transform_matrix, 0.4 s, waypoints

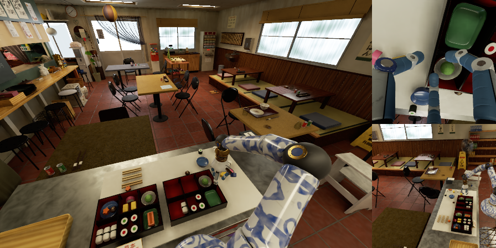R 434 -208 912, -5 0 -100, 31 95 -2, 41, tips 0 -27 147, 25 14 146, -25 15 147. Base. Camera 25 122 1597, 79 -27 -55, -32 -95 0
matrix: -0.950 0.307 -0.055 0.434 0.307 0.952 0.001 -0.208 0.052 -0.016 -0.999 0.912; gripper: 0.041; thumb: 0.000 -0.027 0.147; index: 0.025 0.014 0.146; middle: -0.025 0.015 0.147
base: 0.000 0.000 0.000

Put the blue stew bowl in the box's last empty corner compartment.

matrix: -0.802 0.589 -0.095 0.541 0.596 0.799 -0.078 -0.221 0.030 -0.120 -0.992 0.897; gripper: 0.022; thumb: 0.000 -0.019 0.147; index: 0.016 0.009 0.146; middle: -0.016 0.009 0.146
